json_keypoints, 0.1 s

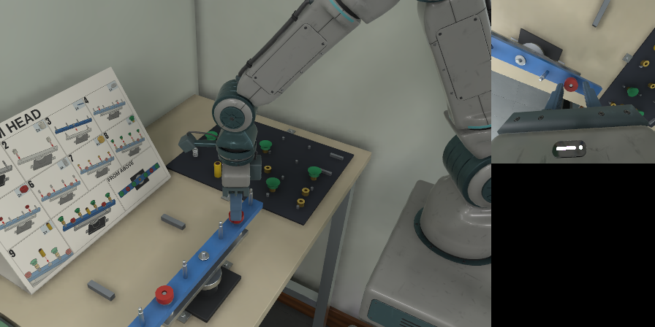R 445 186 125, 0 -1 -100, 52 -86 1, 38. Base. Camera 97 761 738, 40 -69 -60, -86 -51 2
{"arm": {"points": [445.6, 186.7, 244.8, 430.6, 210.3, 124.6, 460.4, 160.9, 125.0]}, "base": [0.0, 0.0, 0.000]}

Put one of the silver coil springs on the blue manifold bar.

{"arm": {"points": [464.7, 156.0, 270.8, 451.2, 180.5, 150.5, 478.1, 129.4, 151.0]}, "base": [0.0, 0.1, 0.000]}
